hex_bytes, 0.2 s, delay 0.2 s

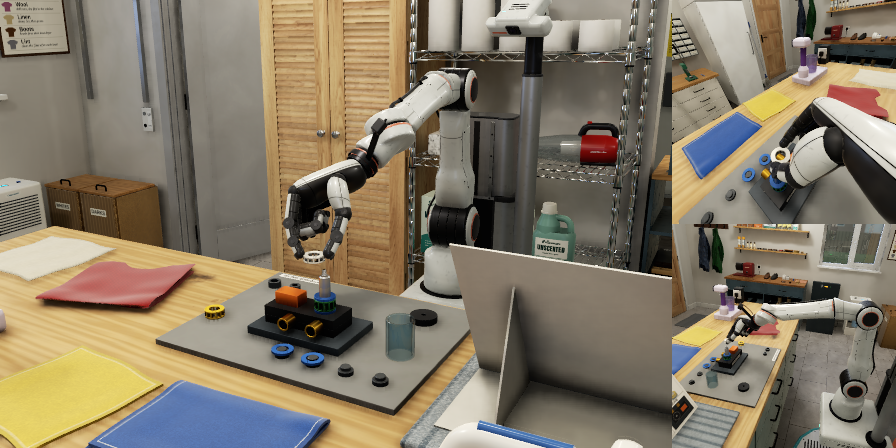R -50 399 1178, -7 76 -64, -99 0 11, 18, tips 22 38 177, 21 91 179, 9 62 95, -14 58 86, -31 57 78. Base. Camera 578, -1 29 96, 100 2 0

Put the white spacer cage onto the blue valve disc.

7B07CD884800800800F9F800800800800800800800800800800800800800800800800800800
